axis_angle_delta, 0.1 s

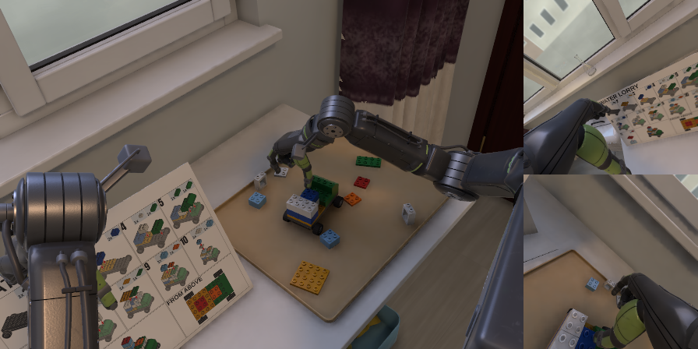R 538 -275 105, 0 1 -100, 100 -9 0, 47, tips 16 2 124, 15 85 120, 6 44 75, -10 40 66, -22 40 60. L 532 249 366, 0 0 -100, -100 0 0, 96, tips 15 12 123, 21 -106 124, 4 -106 125, -13 -107 122, -28 -104 102. Base. Camera 116 385 835, 45 -59 -67, -84 -53 -9

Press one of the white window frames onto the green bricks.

right position: 5.1 -1.1 -1.9; rotation: -0.14 0.33 -0.93 1.6; gripper: 3.2; thumb: 0.0 1.3 -1.7; index: 0.1 -1.0 -1.2; middle: 0.0 0.0 0.0; ring: 0.0 0.0 0.0; little: 0.1 0.0 -0.1
left position: 0.1 0.0 0.0
base: 0.0 0.0 0.0
